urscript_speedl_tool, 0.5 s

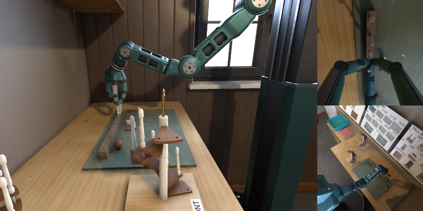R -193 224 822, 0 100 0, 90 0 -43, 1, tips 0 -10 151, 6 3 152, -8 5 152. Base. Camera 337, 0 28 96, 100 1 0

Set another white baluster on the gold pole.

speedl(in_tool([-0.081, 0.039, -0.051, -0.02, -0.08, -0.12]), a=5)
rq_move(255)
set_thumb([0.000, 0.000, 0.000])
set_index([0.000, 0.000, 0.000])
set_middle([0.000, 0.000, 0.000])
set_base([0.000, 0.000, 0.000])
